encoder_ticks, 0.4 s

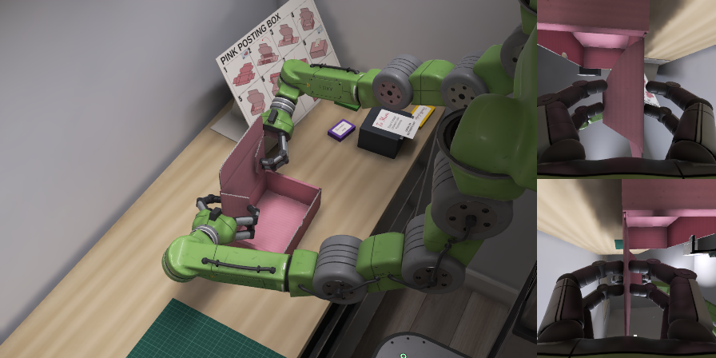R joints 7 37 16 20 101 -116 -162, 592 -39 135, -10 90 -42, -99 -10 0, 2, tips 18 -9 128, 18 9 129, -18 10 129, -18 -10 129. L joints 17 8 37 40 104 -117 -149, 567 109 145, 14 -90 -42, 99 15 1, 47, tips 18 32 132, 18 -32 132, -18 -39 133, -18 32 132. Torso joints 787. Base. Camera 24 890 1287, 34 -58 -74, -87 -50 0
2132,2465,2232,2278,3199,729,201,2,18,-9,128,18,9,129,-18,10,129,-18,-10,129,2240,2141,2471,2502,3228,713,353,47,18,32,132,18,-32,132,-18,-39,133,-18,32,132,787,0,0,2048

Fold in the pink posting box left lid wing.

2131,2462,2235,2280,3197,730,203,0,18,4,119,18,-12,110,-18,-13,111,-18,11,113,2202,2197,2424,2467,3214,741,320,39,18,28,130,18,-26,129,-18,-27,131,-18,26,129,787,0,0,2048
